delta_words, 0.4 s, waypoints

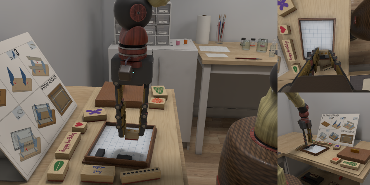R -13 330 621, -1 100 1, 99 1 -12, 34. Camera 1216, 0 36 93, 100 -1 0

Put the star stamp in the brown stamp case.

R right 19 down 15 near 47 tipnear 1 cw 2 close 8
